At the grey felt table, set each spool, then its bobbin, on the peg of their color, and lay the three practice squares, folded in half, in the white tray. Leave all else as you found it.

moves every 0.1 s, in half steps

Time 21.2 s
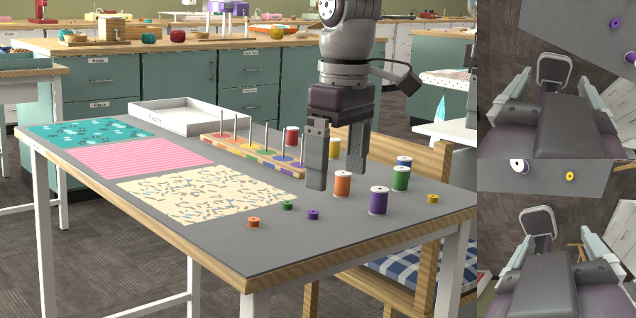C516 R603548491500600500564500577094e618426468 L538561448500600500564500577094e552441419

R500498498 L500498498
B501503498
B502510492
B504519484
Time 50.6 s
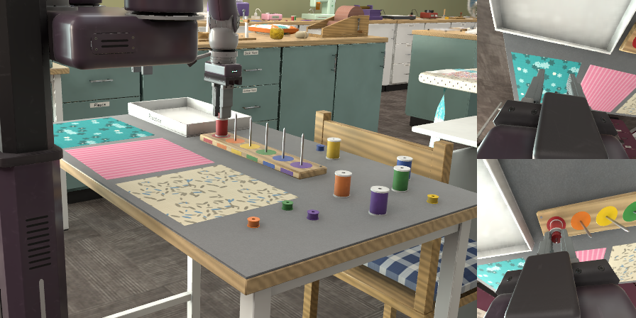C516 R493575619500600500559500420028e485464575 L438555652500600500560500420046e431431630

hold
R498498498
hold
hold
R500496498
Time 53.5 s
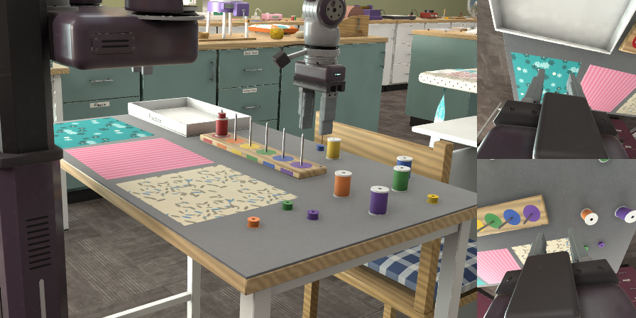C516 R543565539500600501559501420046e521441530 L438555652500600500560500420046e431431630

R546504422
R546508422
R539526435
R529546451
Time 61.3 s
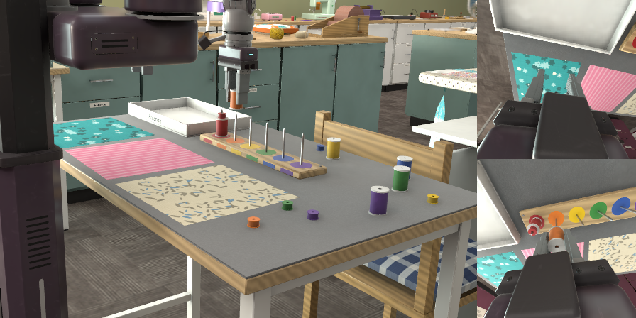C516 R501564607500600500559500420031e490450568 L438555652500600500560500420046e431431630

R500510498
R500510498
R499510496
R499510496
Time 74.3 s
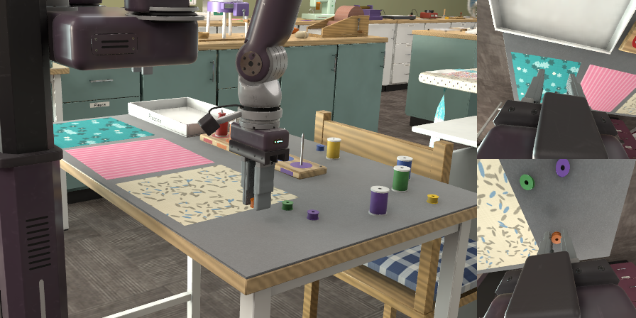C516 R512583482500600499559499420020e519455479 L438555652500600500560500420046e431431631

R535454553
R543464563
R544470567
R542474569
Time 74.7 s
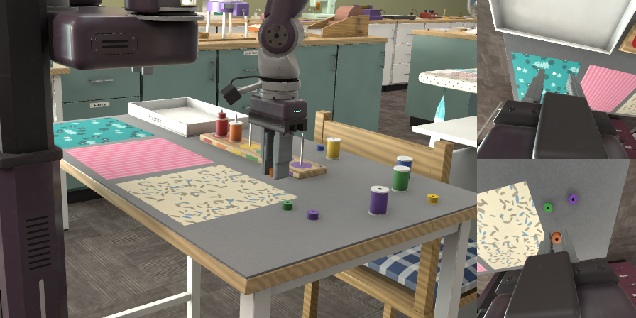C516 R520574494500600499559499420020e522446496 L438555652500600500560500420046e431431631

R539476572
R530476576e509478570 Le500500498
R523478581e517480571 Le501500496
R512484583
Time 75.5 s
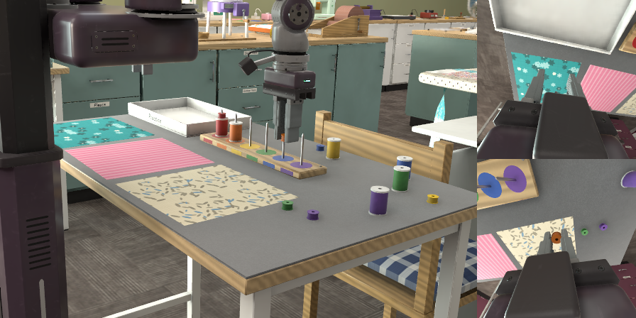C516 R526566531500600499559499420020e521440529 L438555652500600500560500420046e431431631

R479494585
R477494585
R477494585
R476494587
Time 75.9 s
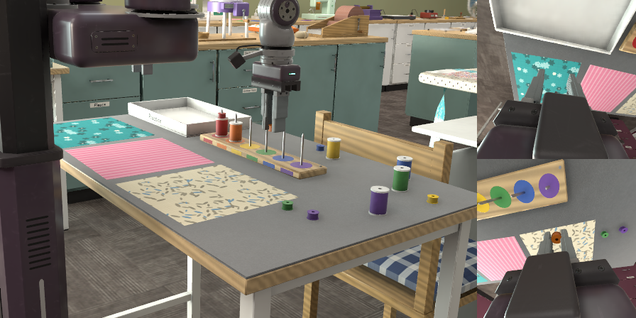C516 R520566549501600499559499420020e515439544 L438555652500600500560500420046e431431631

R477494585
R482494570
R487494557
R489494549
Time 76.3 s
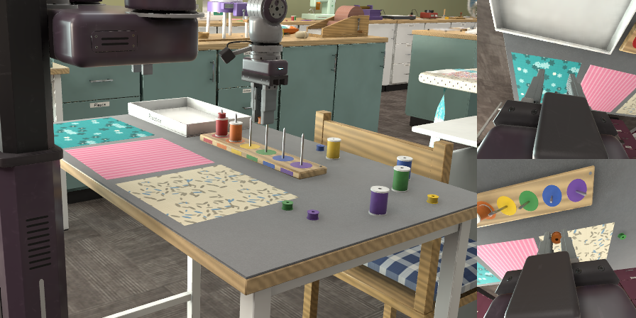C516 R516566563500600500559499420020e511439557 L438555652500600500560500420046e431431631

R487496550
R481496565
R478496579
R475496585
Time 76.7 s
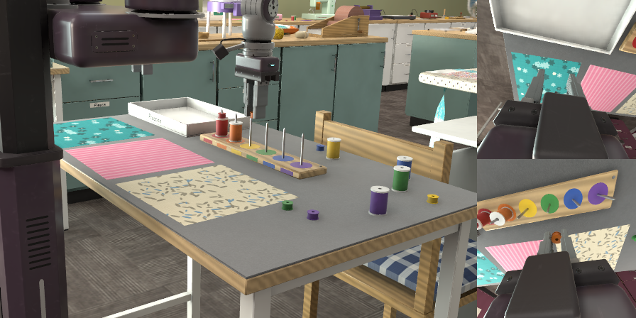C516 R512565577500600500559500420020e505440564 L438555652500600500560500420046e431431631

R473496584
R471498582
R474498580
R475502576
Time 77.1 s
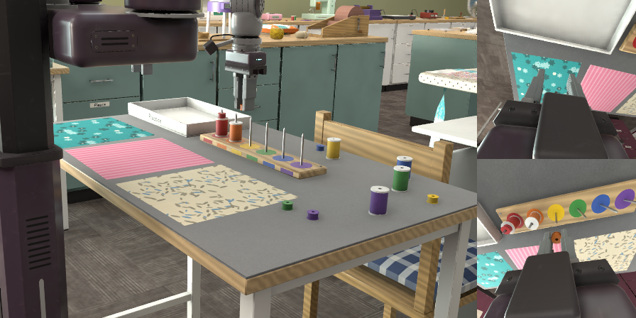C516 R506565595501600499559499420020e496443570 L438555652500600500560500420046e431431631

R477506567
R483510547
R489510530
R495504513
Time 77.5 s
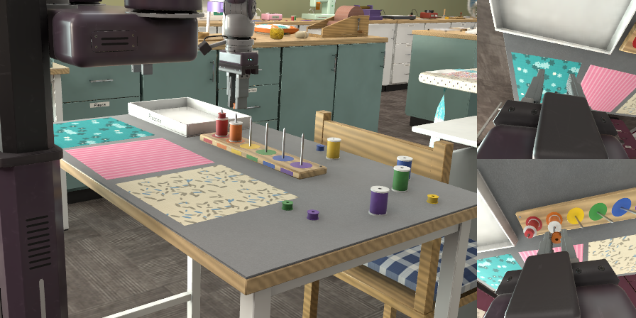C516 R502567606500600499559499420020e492448574 L438555652500600500560500420046e431431631

hold
hold
hold
hold
R498500498
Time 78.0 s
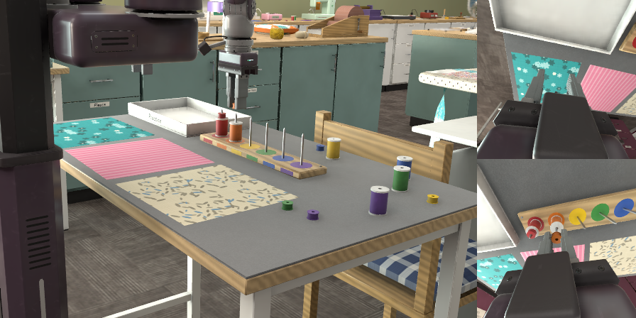C516 R502567607500600500560500420020e492449574 L438555652500600500560500420046e431431631

R498502498
R498506498
R499508496
R499510496
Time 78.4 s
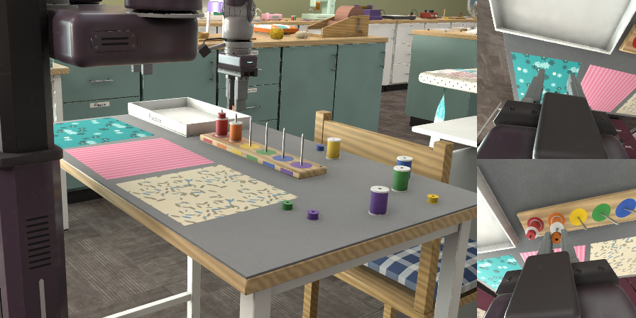C516 R501569607500600500559500420020e492450575 L438555652500600500560500420046e431431631

R500510498
R500510498
R499510496
R499510496
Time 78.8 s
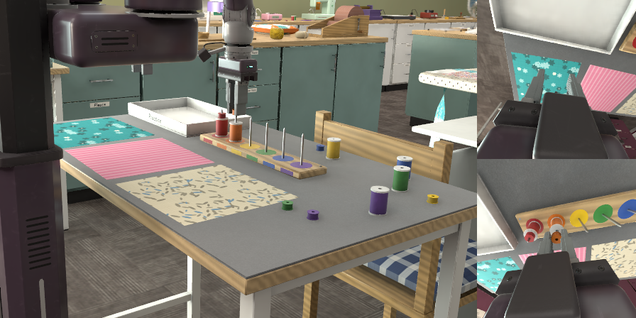C516 R502571607500600500559500420020e493452576 L438555652500600500560500420046e431431631

R500510498
R500510498
R500510498
R498510498
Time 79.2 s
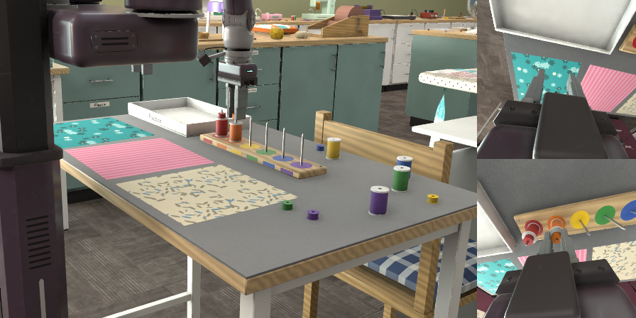C516 R502574607500600500559500420020e493454577 L438555652500600500560500420046e431431631

R498508498
R498508498
R500506498
hold
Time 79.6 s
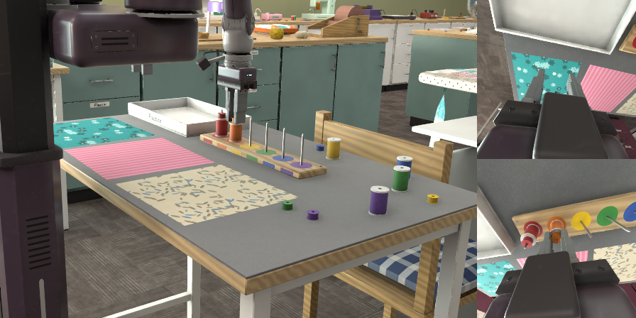C516 R501576607500600500559500420020e493456577 L438555652500600500560500420046e431431631

hold
R499498496500500500526
hold
R500498498
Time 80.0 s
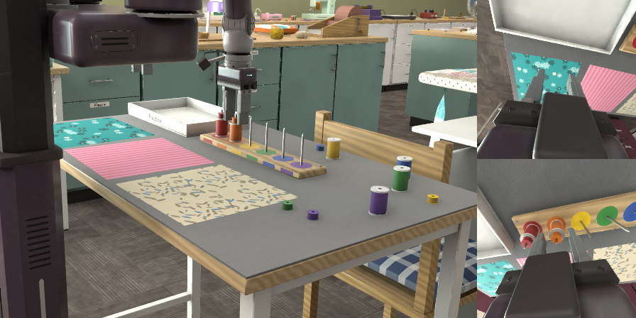C516 R502576607500600500559500420046e493456577 L438555652500600500560500420046e431431631

hold
hold
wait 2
R498490498
R498476498
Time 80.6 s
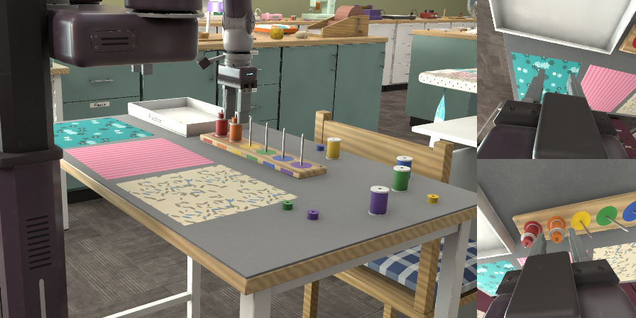C516 R501574607500600500559500420046e493455577 L438555652500600500560500420046e431431631

R505458495
R514442491
R536450486
R559472476
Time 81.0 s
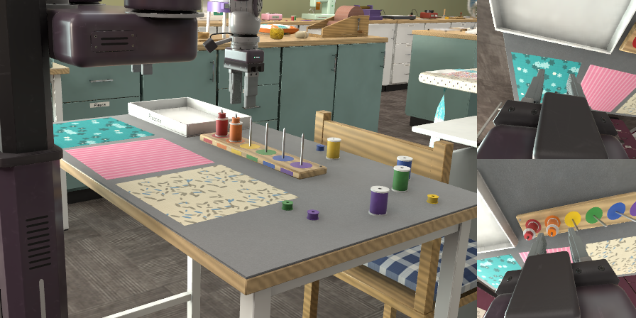C516 R507564605500600500560500420046e495447573 L438555652500600500560500420046e431431631

R574490472
R578498472
R578502470
R578500470
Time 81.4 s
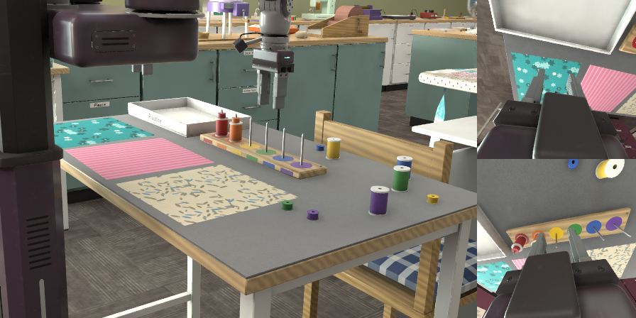C516 R522564600500600500559500420046e505447568 L438555652500600500560500420046e431431631

R578500470
R578500470
R578500470
R578500470
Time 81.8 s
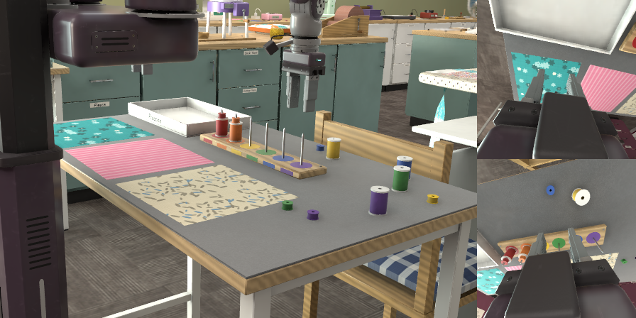C516 R541565594500600500560500420046e516450563 L438555652500600500560500420046e431431631

R578504470
R576510472
R565526476
R549544482
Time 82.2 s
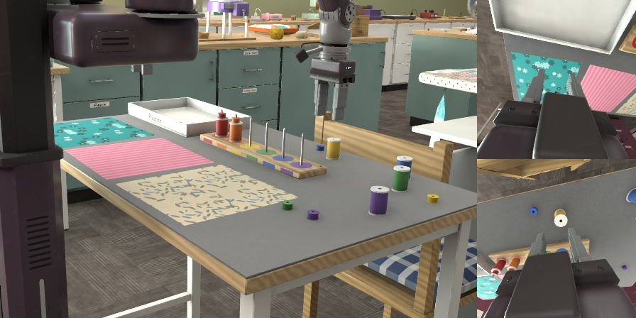C516 R556569589500600500560500420046e525456558 L438555652500600500560500420046e431431631

R527548488
R510538494
R500522498
hold
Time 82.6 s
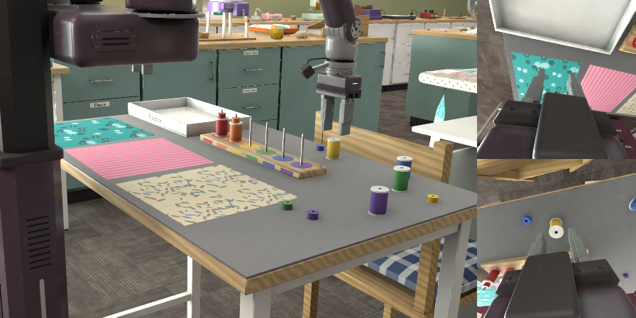C516 R559576588500600500559500420046e528463558 L438555652500600500560500420046e431431631

hold
hold
R500506498
R500514498
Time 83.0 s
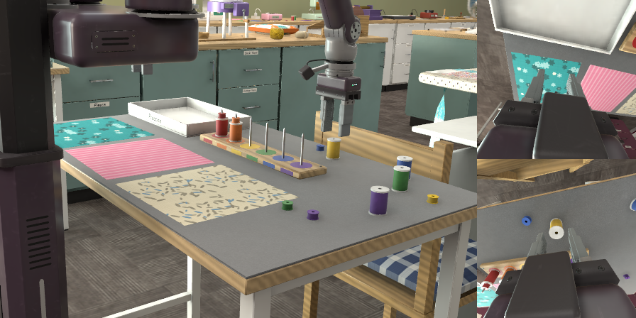C516 R559577588500600500559500420046e528464558 L438555652500600500560500420046e431431631

R498524498
R498532500
R498538498
R498536498
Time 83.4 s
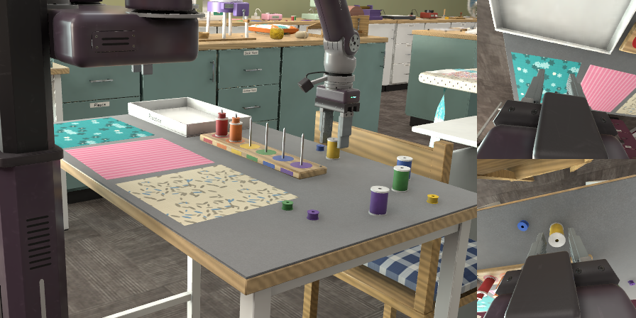C516 R559584588500600499559500420046e529470559 L438555652500600500560500420046e431431631

R498526498
R498516498
R500508498
hold
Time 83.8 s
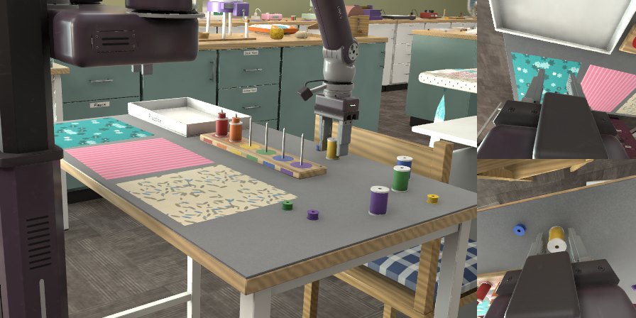C516 R559588588500600500559500420046e529474560 L438555652500600500560500420046e431431631

hold
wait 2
R498498498500500500497
hold
R498498498500500500497
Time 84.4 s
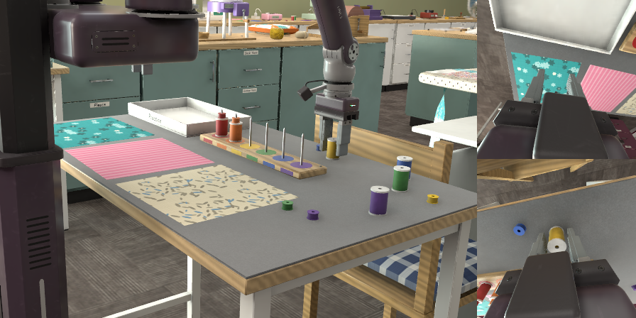C516 R559588588500600500559500420043e529474560 L438555652500600500560500420046e431431631

hold
R500498498502500500497
hold
R498498498500500500497
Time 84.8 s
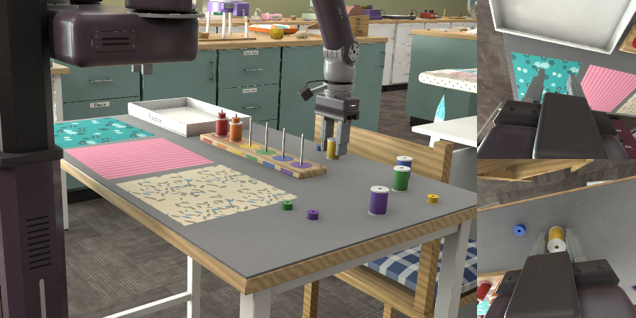C516 R559588588500600500560500420037e529474559 L438555652500600500560500420046e431431631

hold
R498498498500500500497
hold
R500498498500500500497
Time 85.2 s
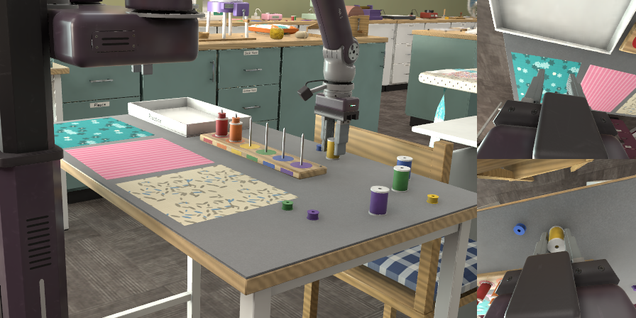C516 R559588588500600500560500420031e529474560 L438555652500600500560500420046e431431631

hold
R498498500500500500497
hold
hold
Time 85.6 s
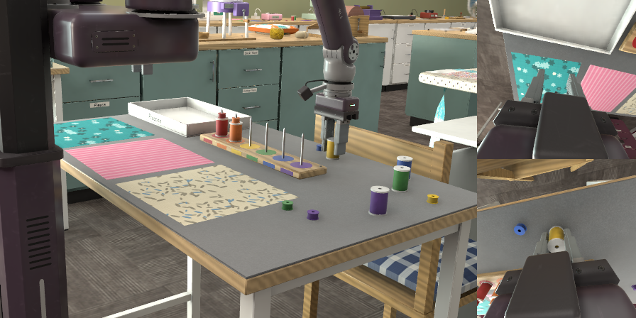C516 R559588588500600500560500420031e529474560 L438555652500600500560500420046e431431631

hold
R500486498
R500468498
R498446498
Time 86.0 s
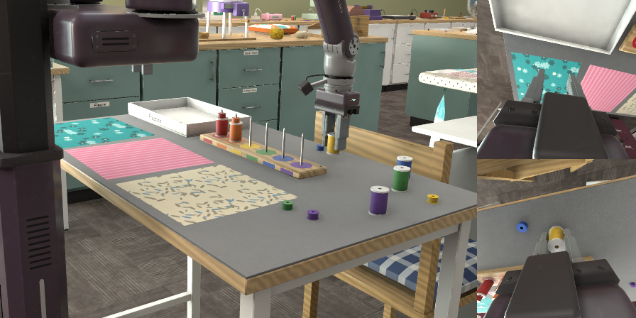C516 R559584588500600500560500420031e529471559 L438555652500600500560500420046e431431631

R497430497
R492420498
R484418500500500500500
R462428504
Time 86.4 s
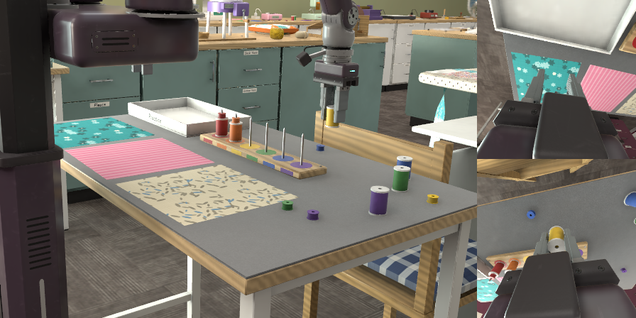C516 R556567589501600500560500420031e526457558 L438555652500600500560500420046e431431631

R441446507
R424468508
R416486510
R411496511
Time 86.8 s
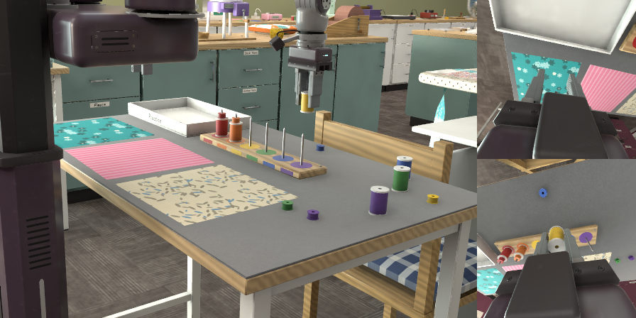C516 R540561591501600500559500420031e517446560 L438555652500600500560500420046e431431631

R412498509
R412498509
R413500511
R416504510
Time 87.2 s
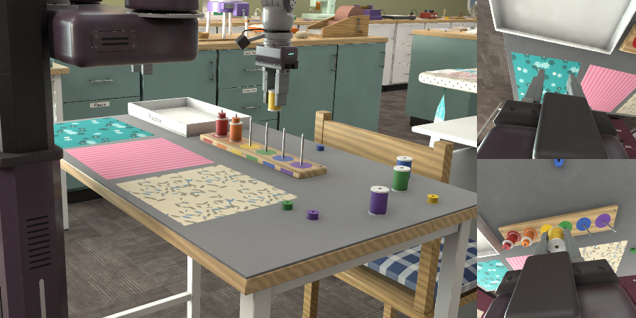C516 R522562593501600500559499420031e507443564 L438555652500600500560500420046e431431631

R424506508
R444510504
R463510502
R480506500
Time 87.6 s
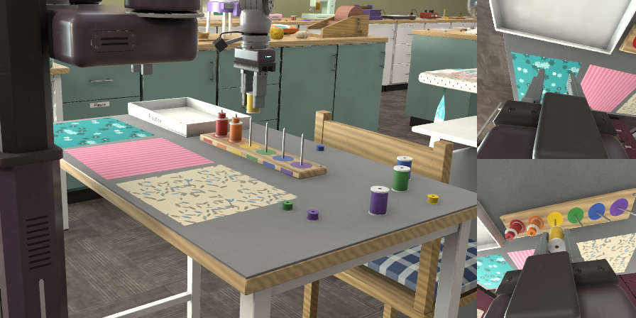C516 R511564595501600500559499420031e500443568 L438555652500600500560500420046e431431631

hold
hold
hold
R500500498
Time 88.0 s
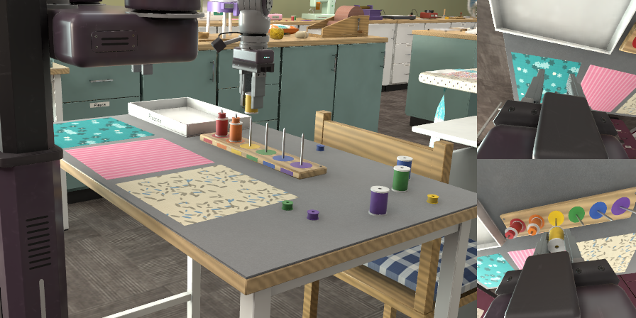C516 R510564595500600500560500420031e499443568 L438555652500600500560500420046e431431631

R498506498
R498510498
R498510498
R498510498
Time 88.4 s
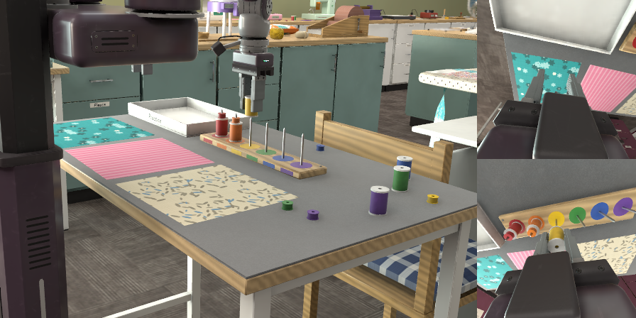C516 R510566595500600500560500420031e499444569 L438555652500600500560500420046e431431631

R498510498
R500508498
R500508498
R501510496
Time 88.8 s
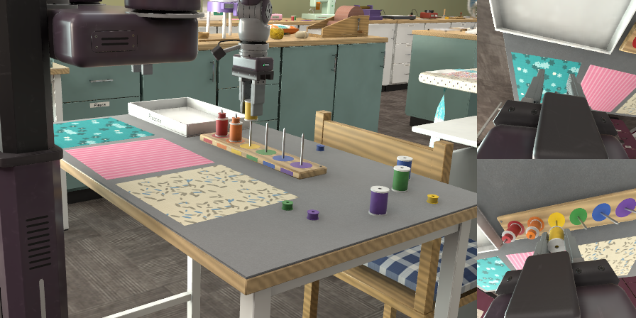C516 R510568595500600500560500420031e500446570 L438555652500600500560500420046e431431631

R499510496
R498510498
R498510498
R500510498
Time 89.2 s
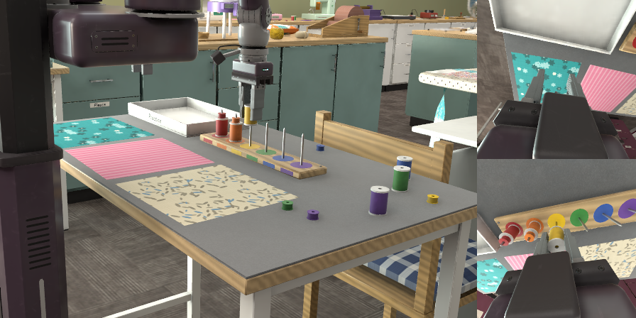C516 R510571595500600500560500420031e500449571 L438555652500600500560500420046e431431631

R500510498
R500510498
R498508498
R498508498
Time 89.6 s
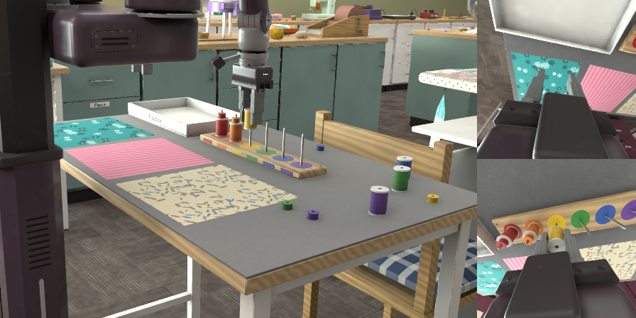C516 R510573595500600500560500420031e501451572 L438555652500600500560500420046e431431631

R500510498
R501510496
R499510496
R498510498
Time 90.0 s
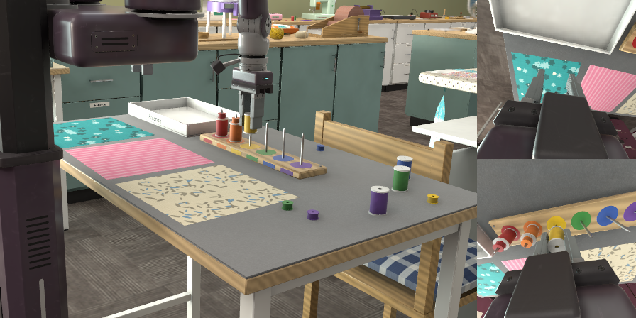C516 R510576595500600500560500420031e501453572 L438555652500600500560500420046e431431631

R500510498
R500508498
R498510498
R498510498
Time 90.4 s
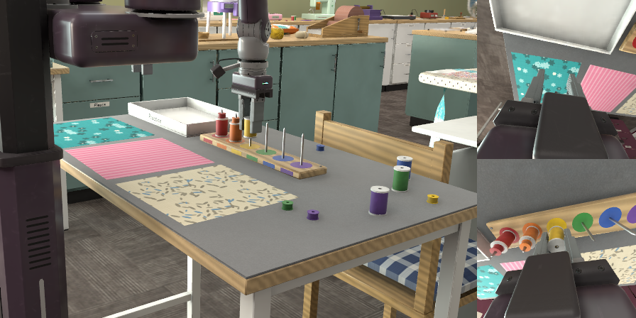C516 R510579595500600500560500420031e501455573 L438555652500600500560500420046e431431631

R501510496
R501510496
R498510498
R498508498
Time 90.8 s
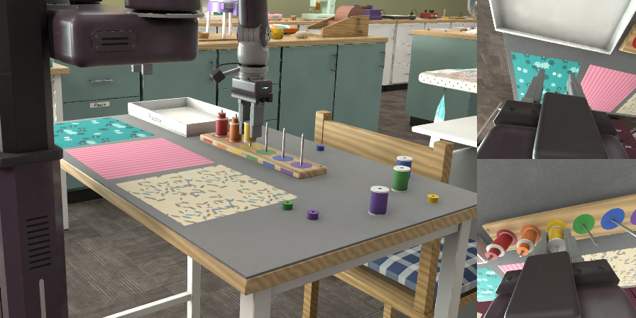C516 R510581595500600500560500420031e502457574 L438555652500600500560500420046e431431631

R500508498
R500510498
R500510498
R498508498
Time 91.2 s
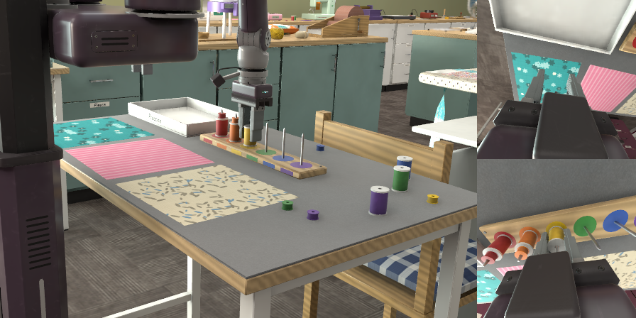C516 R510583595500600500560500420031e502460574 L438555652500600500560500420046e431431631

hold
R500500498
hold
hold
R498498498500500500509
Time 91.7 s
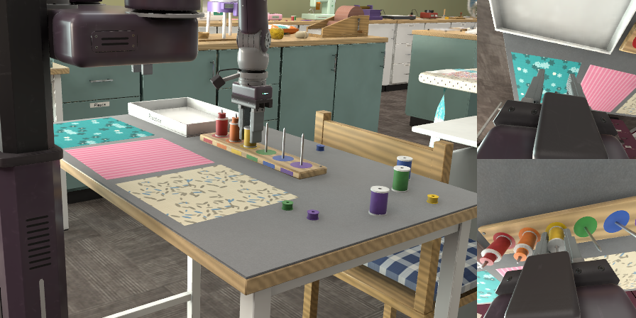C516 R510584595500600500560500420031e502460575 L438555652500600500560500420046e431431631

hold
hold
R500498498
hold
R500488498
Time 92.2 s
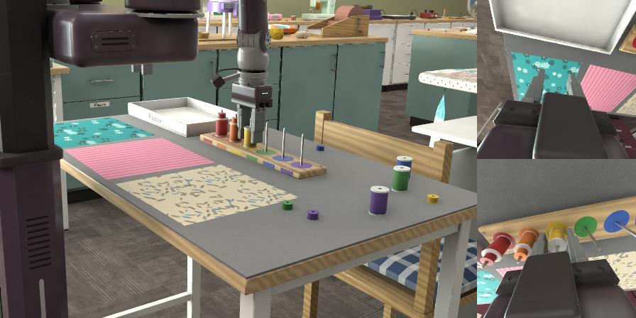C516 R510584595500600500560500420040e502460575 L438555652500600500560500420046e431431631

R498472498
R498452498
R501434496
R508426490
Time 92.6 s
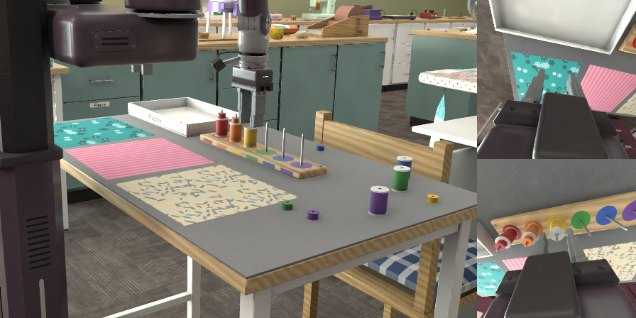C516 R510574595500600500560500420040e501452572 L438555652500600500560500420046e431431631

R517428479
R535450463
R553478448
R563496440
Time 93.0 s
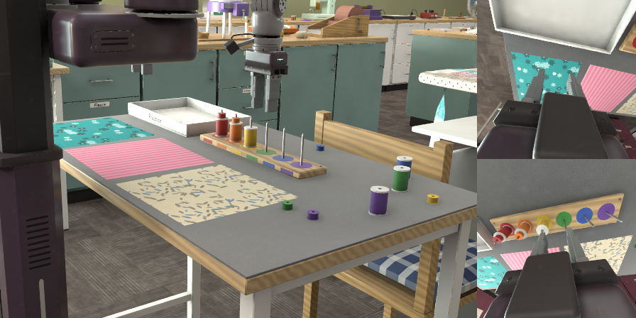C516 R519564587500600500560500420040e505442564 L438555652500600500560500420046e431431631

R565498437
R563500436
R562500436
R563500436
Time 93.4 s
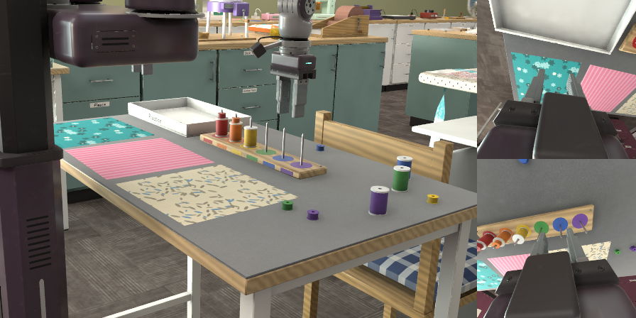C516 R533564574500600500560500420040e516441556 L438555652500600500560500420046e431431631

R563500436
R563500436
R565500437
R565500437
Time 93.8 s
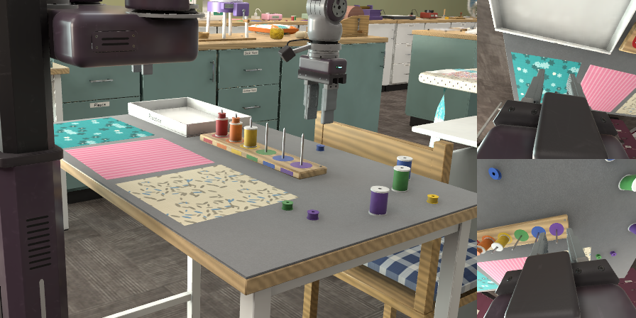C516 R547564561500600500560500420040e526442546 L438555652500600500560500420046e431431631

R563502438
R563502438
R563500436
R565500437
